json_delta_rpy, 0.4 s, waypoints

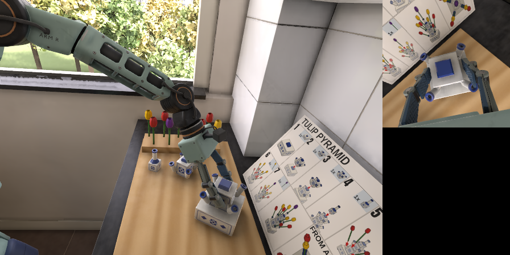R 705 -111 1027, 39 -42 -82, -73 -69 1, 74. Base. Camera 447 -464 1468, 33 80 -51, 94 -34 8

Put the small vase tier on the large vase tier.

{"arm": {"position": {"x": -3.0, "y": 2.7, "z": 7.8}, "rotation": {"roll": 0.2, "pitch": 0.2, "yaw": 0.5}}, "base": {"forward": -0.3, "left": 0.0, "turn_left": 0.0}}
